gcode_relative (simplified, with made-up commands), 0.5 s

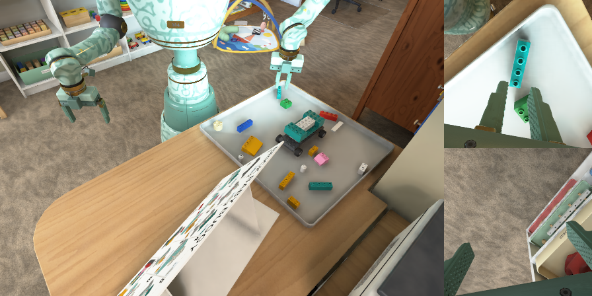R 372 -294 819, 0 0 -100, 0 100 0, 110. L 184 391 844, 2 0 -100, 17 99 0, 25. Base. Camera 1057 169 1440, -67 0 -74, -2 100 1

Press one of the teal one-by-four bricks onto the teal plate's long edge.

T2 G91 G1 X-16.8 Y-0.3 Z-12.7 A-0.1 B0.0 C1.2 S24.5
